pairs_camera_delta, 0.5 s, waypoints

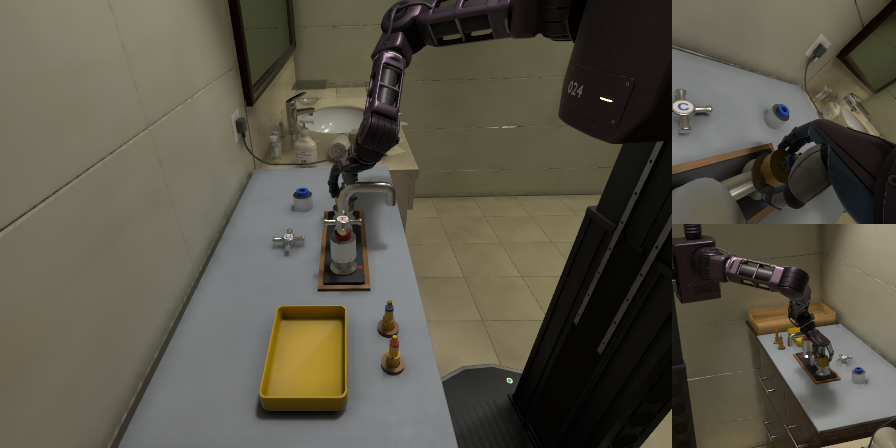R 18 -62 854, 3 85 53, -58 -42 70, 47, tips 13 10 104, 20 69 106, 5 69 106, -8 34 55, -18 34 48. Base. Camera 1321, -3 -84 -54

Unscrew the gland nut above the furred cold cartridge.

position x=+0 y=-2 z=+2 rotation rx=+2.1 ry=+45.8 rz=+28.7 grip=+1 thumb thumb_x=+0 thumb_y=+0 thumb_z=+0 index index_x=+0 index_y=+1 index_z=+0 middle middle_x=+0 middle_y=+0 middle_z=+0 ring ring_x=+0 ring_y=+0 ring_z=+0 little little_x=+1 little_y=-1 little_z=+3 | base forward=+0 left=+0 turn_left=+0.0
